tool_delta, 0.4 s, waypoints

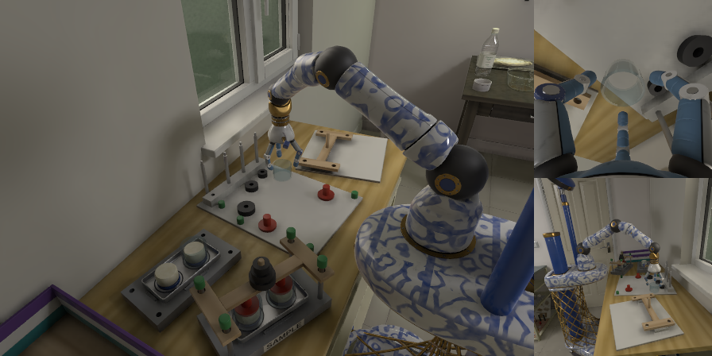R 20 668 1045, 0 100 -1, -93 1 36, 84, tips 0 -50 147, 43 25 146, -43 25 147. Base. Camera 744, -3 58 82, 100 5 0

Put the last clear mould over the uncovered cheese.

R499500520500500500485t500508500i493496500m506497500 B500500500
